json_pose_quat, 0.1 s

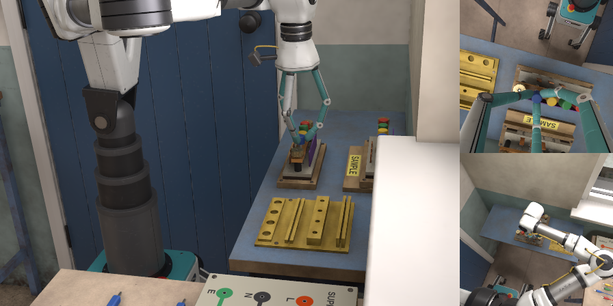R 492 -162 91, 1 0 -100, 26 97 0, 13, tips 0 -12 198, 11 7 199, -12 7 199. Base. Camera 668 -1287 569, -25 88 -41, 97 25 -7
{"arm": {"position": [0.492, -0.162, 0.091], "rotation": [0.005, 0.130, 0.992, 0.001], "gripper": 0.013, "thumb": [0.000, -0.012, 0.198], "index": [0.011, 0.007, 0.199], "middle": [-0.012, 0.007, 0.199]}, "base": [0.000, 0.000, 0.000]}

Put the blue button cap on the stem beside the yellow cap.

{"arm": {"position": [0.492, -0.163, 0.081], "rotation": [0.001, 0.130, 0.991, 0.000], "gripper": 0.012, "thumb": [0.000, 0.006, 0.192], "index": [-0.013, -0.007, 0.188], "middle": [0.013, -0.008, 0.188]}}
